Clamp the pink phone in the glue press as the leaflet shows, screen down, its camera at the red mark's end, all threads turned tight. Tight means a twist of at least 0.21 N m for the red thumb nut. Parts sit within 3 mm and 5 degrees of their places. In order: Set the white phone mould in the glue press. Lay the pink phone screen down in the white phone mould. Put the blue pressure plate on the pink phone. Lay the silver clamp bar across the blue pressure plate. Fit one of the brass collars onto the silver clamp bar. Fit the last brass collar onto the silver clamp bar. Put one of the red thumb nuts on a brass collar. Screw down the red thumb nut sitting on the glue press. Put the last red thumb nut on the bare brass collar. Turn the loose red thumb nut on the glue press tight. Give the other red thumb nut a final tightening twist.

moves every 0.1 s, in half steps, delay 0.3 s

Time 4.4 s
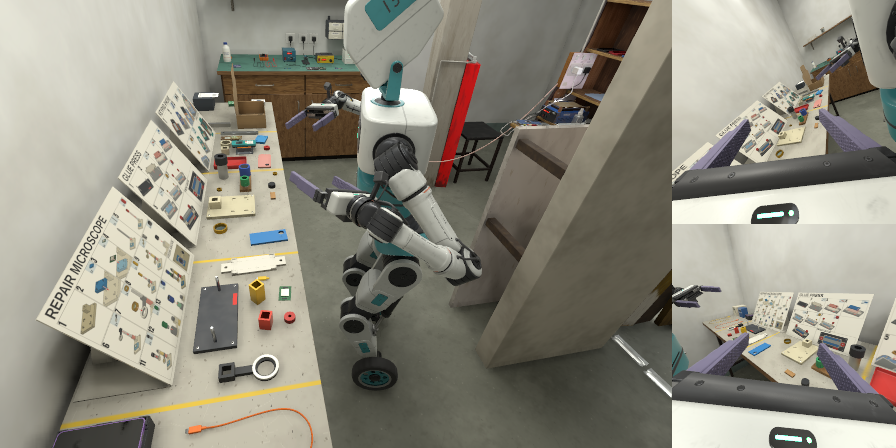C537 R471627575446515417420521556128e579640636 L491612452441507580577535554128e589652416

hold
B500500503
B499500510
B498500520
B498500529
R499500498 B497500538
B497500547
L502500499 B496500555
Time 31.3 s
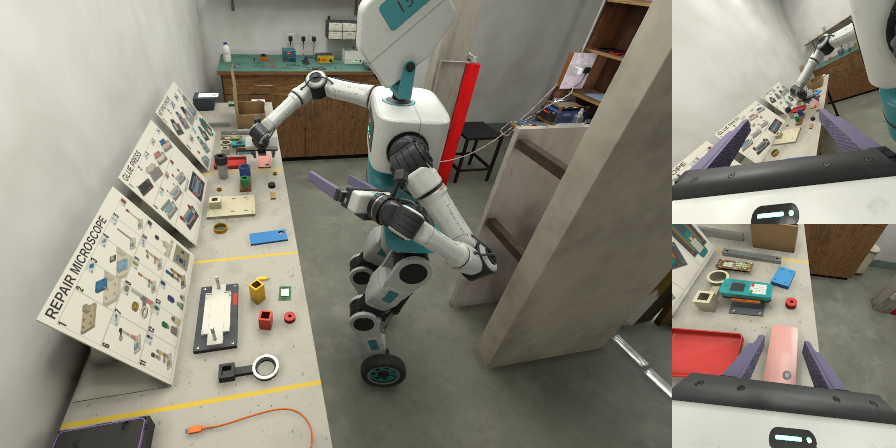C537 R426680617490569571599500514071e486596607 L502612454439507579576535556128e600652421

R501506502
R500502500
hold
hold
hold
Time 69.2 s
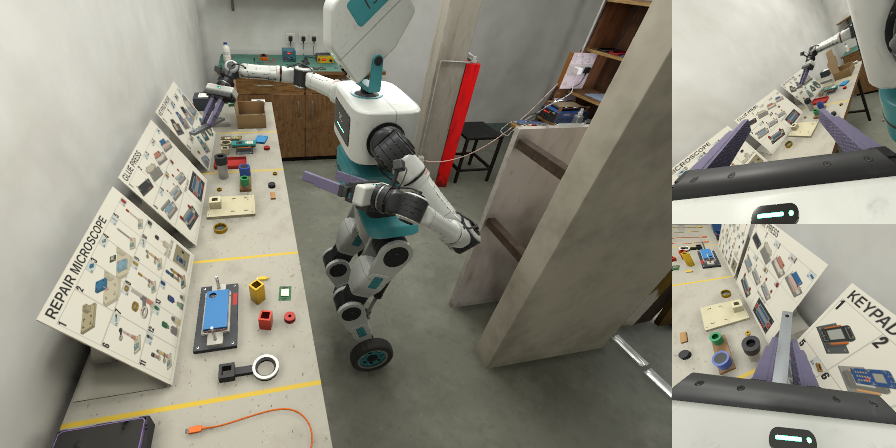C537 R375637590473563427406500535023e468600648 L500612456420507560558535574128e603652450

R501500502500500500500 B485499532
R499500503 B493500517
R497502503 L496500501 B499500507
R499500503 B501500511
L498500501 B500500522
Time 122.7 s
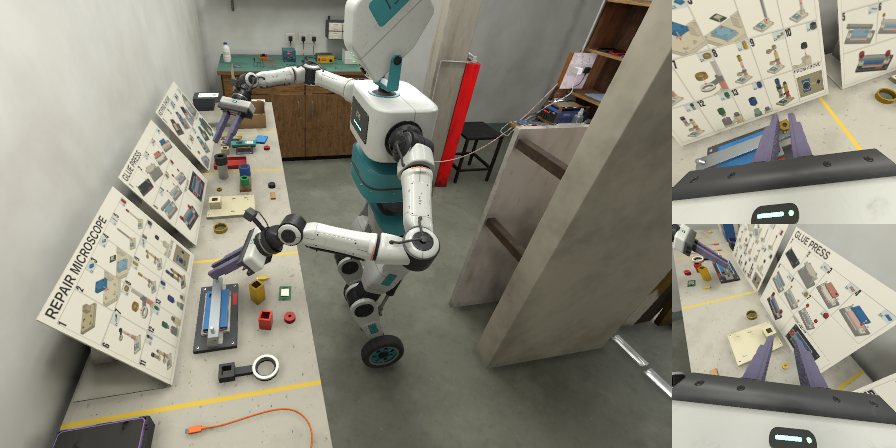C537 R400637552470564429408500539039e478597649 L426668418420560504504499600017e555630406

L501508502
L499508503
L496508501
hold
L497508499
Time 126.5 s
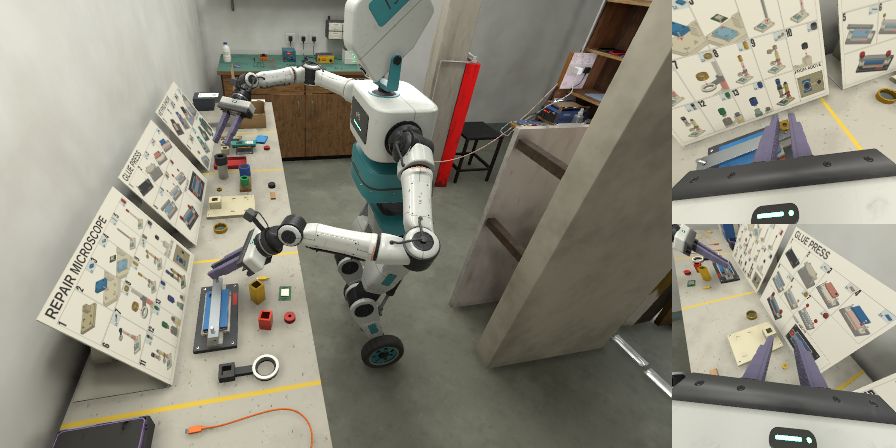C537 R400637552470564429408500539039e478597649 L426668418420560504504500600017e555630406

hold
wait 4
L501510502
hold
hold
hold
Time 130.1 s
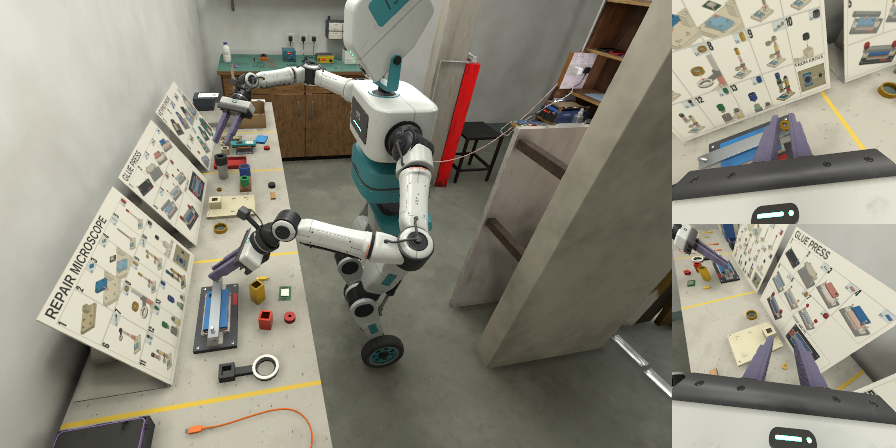C537 R400638552470564429408500539039e478597648 L427669417426567503504500600017e551631407

L500516500
L500516500
L500512500
hold
hold
L500502500500500500517
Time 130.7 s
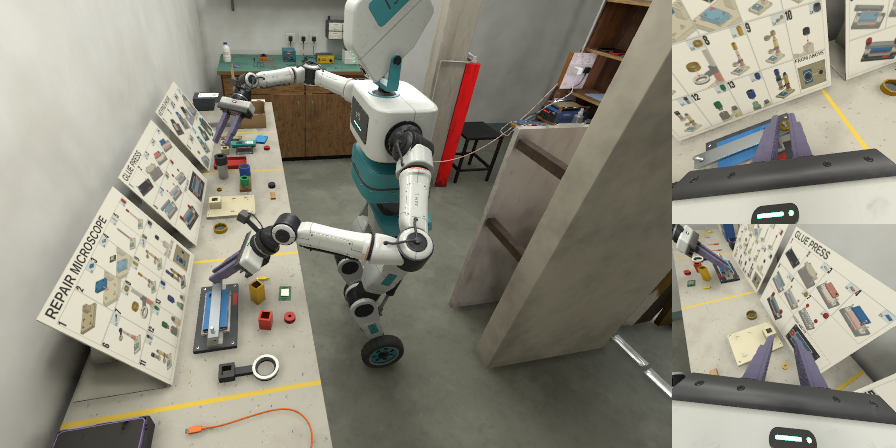C537 R400638552470564429408500539039e478597648 L427672417426567503504500600017e552631407

hold
hold
hold
L500500500
hold
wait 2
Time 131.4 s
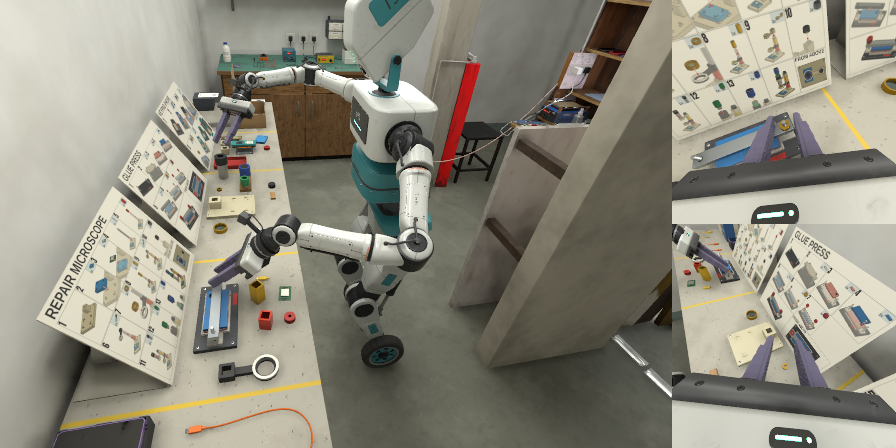C537 R400638552470564429408500539039e478597648 L427673417426567503504500600034e552632407

R509490501 L500484500
R518476503 L499466504
R534458508 L494454532500504500500
R545446510 L485452562500508500500
R548444512 L477456585501510502500
R545452508 L475464599501510502500
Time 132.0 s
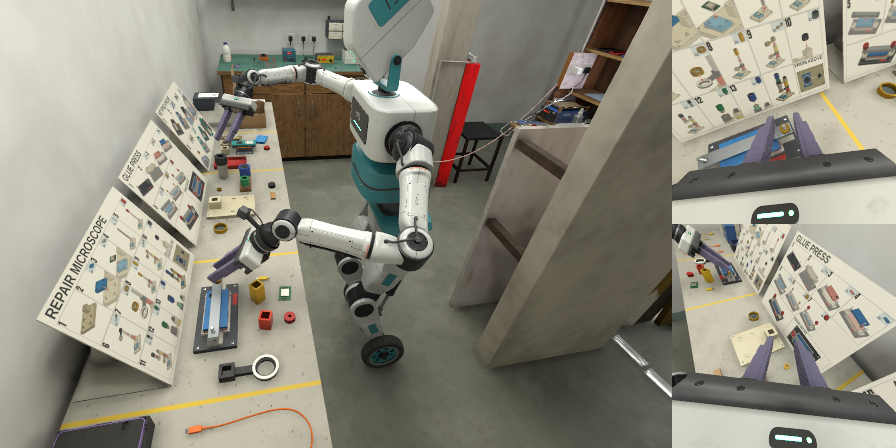C537 R403634553470564429408500539039e479596650 L427668418426567503505500600034e551631407

R532466506 L475474603501512502500
R518480505 L474482605501512502500
R509492501 L474488605501512502500
L474492605501512502500
L474496607501512502500
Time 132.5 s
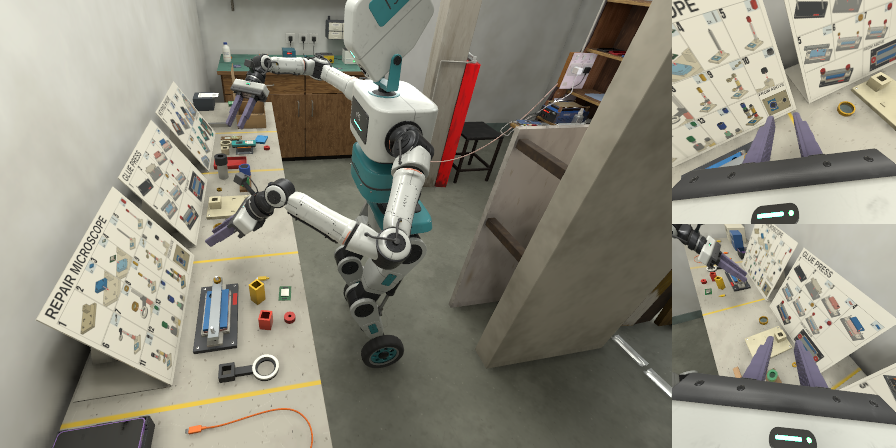C537 R414621555469564429408499539039e486592656 L420657444425566511515500599034e539635411

L474500607501512502500
R500500500 L474504605501512502500
L474506605501512502500
L474508607501512502500
L474508607501512504500
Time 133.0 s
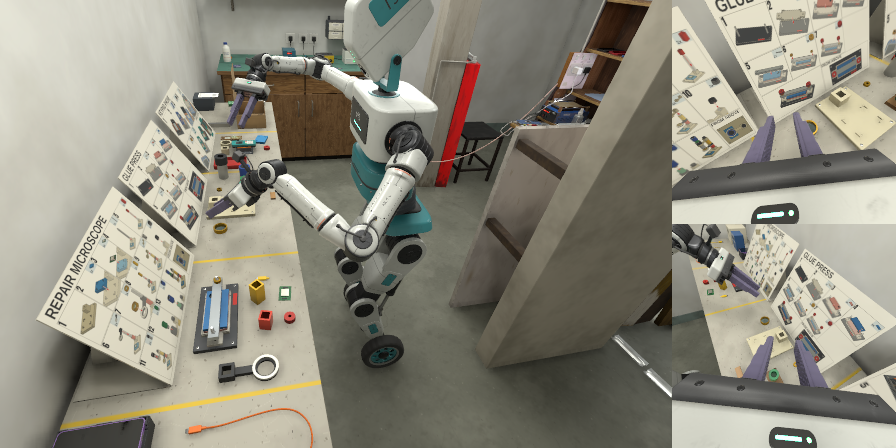C537 R415621556470564429408500539039e486592656 L412656474426565520526500597034e523641422

L474512605503512503500
L475514605503512501500
L475518605501512502500
L475520603501512502500
L477526602501512502500
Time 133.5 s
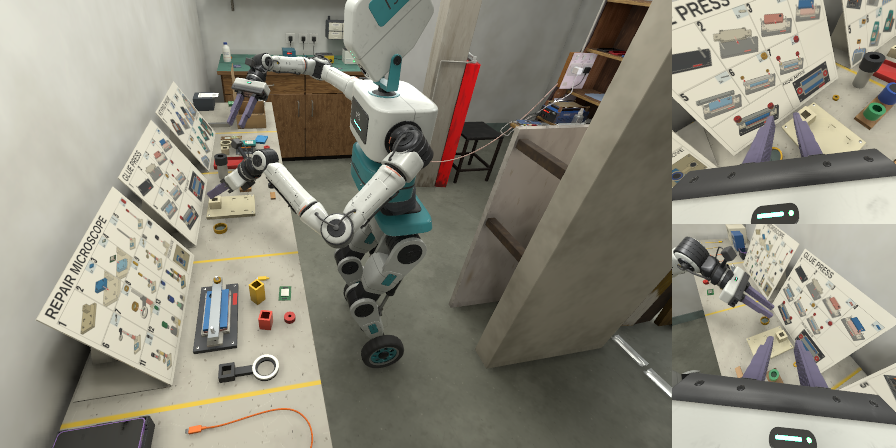C537 R415621555470564429408500539039e486592656 L405659504428563529537499593034e508644438

L476532600501512504500
L477538598503512503500
L479542595503512501500
L479542585501510502500
L480540568501508502500
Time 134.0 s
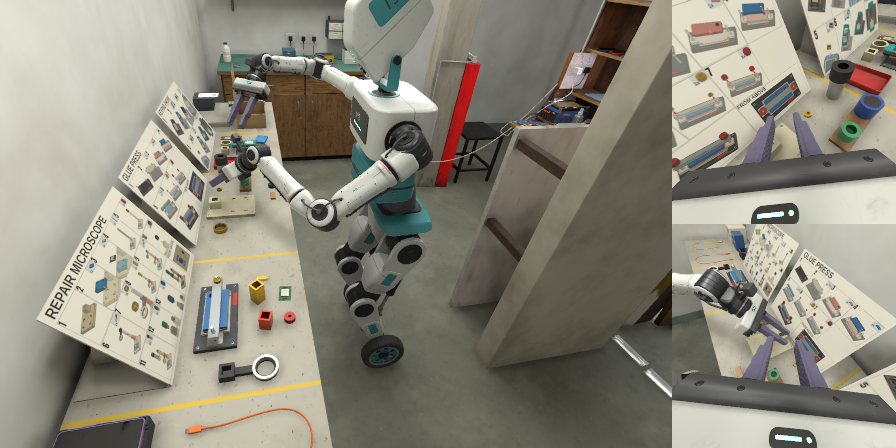C537 R415621556470564429408500539039e486592656 L398666533431562538548500588034e499645457

L485534539501506502500
L490526514
L494516502
hold
hold
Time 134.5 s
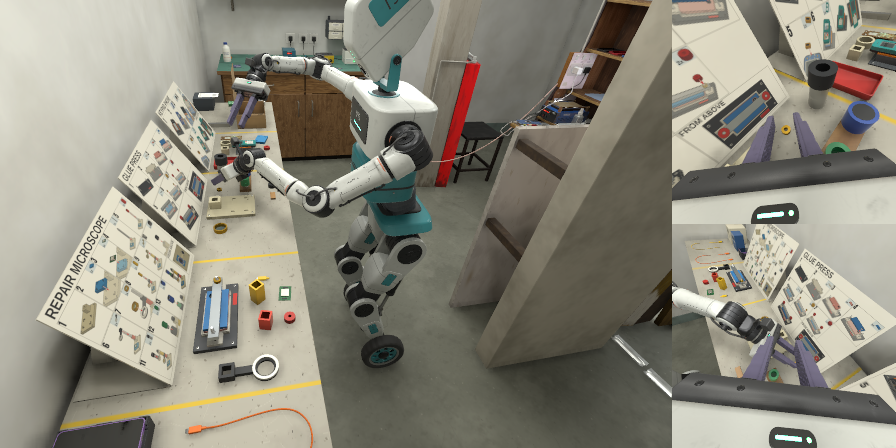C537 R415621556470564429408500539039e486592656 L393676551433561543555500584034e495644473

hold
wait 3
L498510501
L496520501
L497526503
L497524505501500502500
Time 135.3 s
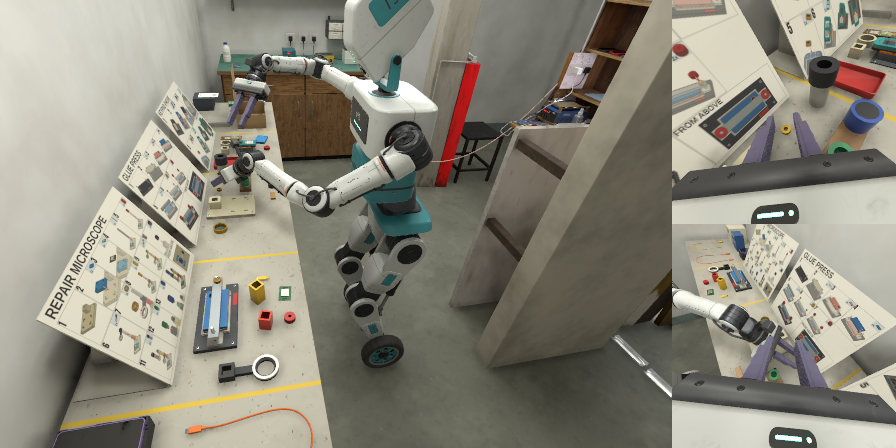C537 R415621556470564429408500539039e486592656 L392678551433561543555500584034e495644473

L497518503
L496512501
hold
hold
hold
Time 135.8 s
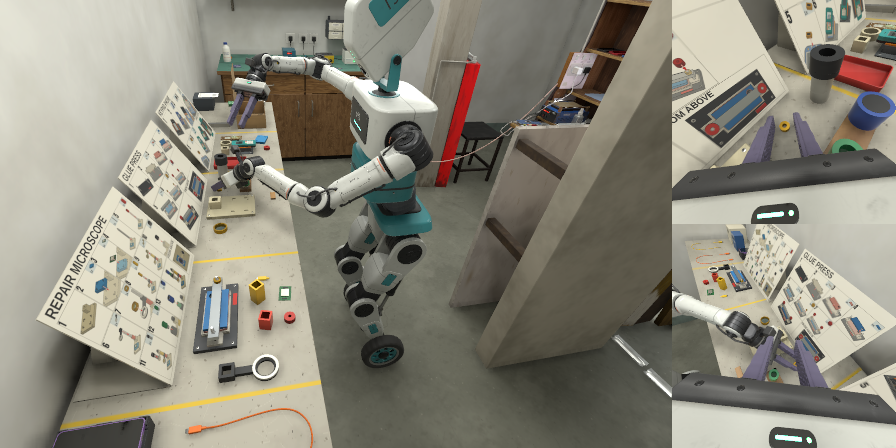C537 R415621556470564429408500539039e486592656 L391684552433560543554500584034e495646475

L500500500502500499466
hold
hold
hold
hold
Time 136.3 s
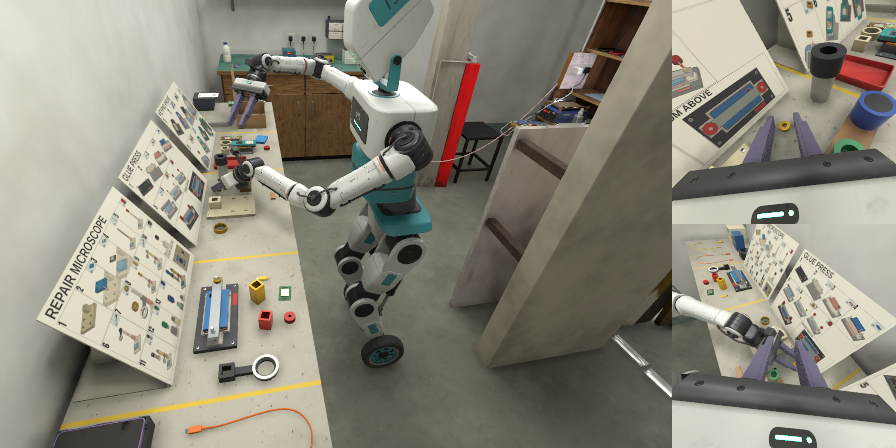C537 R415621556470564429408500539039e486592656 L391684552433560544554499584034e495646476

hold
L500492500
L500476500
L503456484500498500500
L510440459498496501500
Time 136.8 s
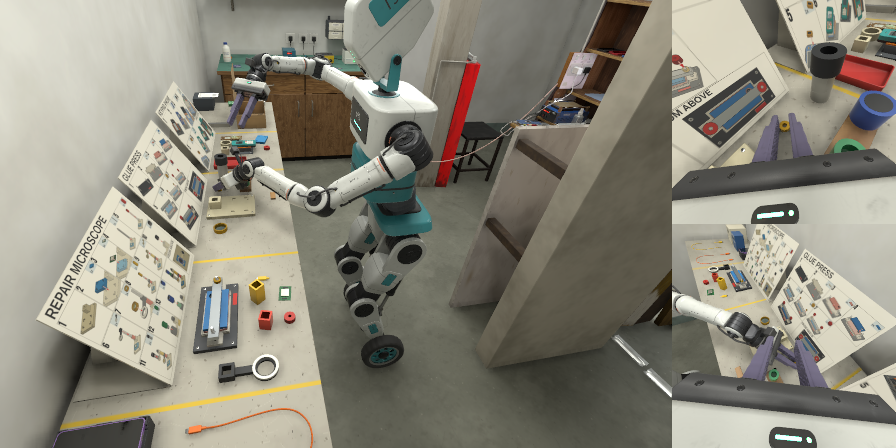C537 R415621556470564429408500539039e486592656 L391684552433560544554499584018e496646476

L515430436500494500500
L519430422500492500500
L521436415499492498500
L521438411499492498500
L523442408500492500500
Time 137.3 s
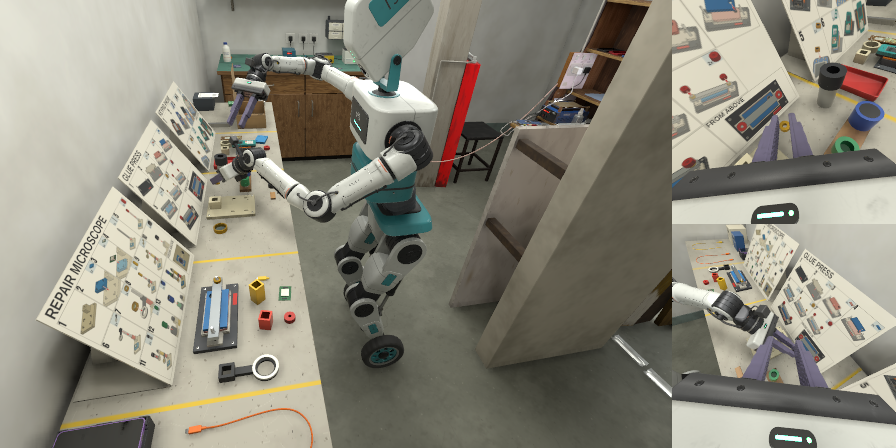C537 R415621556470564429408500539039e486592656 L393671543431560541552500586018e496644467

L522446407500492500500
L523452402499492498500
L524458400499492498500
L525466397500490500500
L526472395500490500500
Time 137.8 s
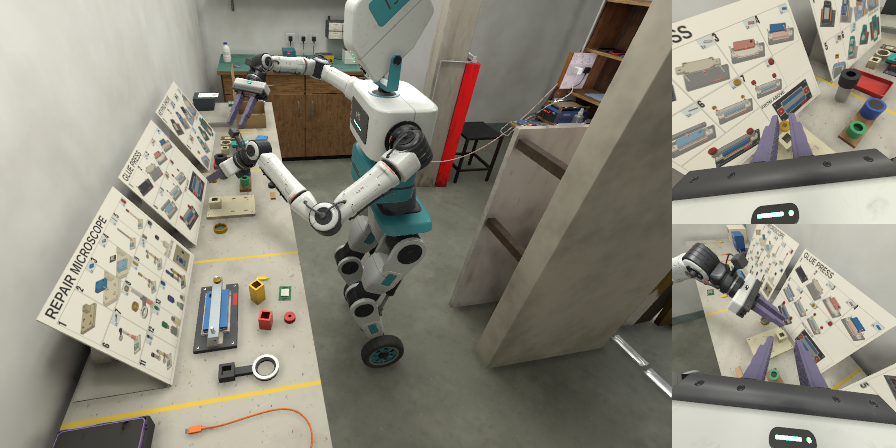C537 R415621555470564429408500539039e486592656 L400653516428560535544500590018e500642448

L526476393500492500500
L525478395499492498500
L525482395499492498500
L526486393500492500500
L528488392500492500500
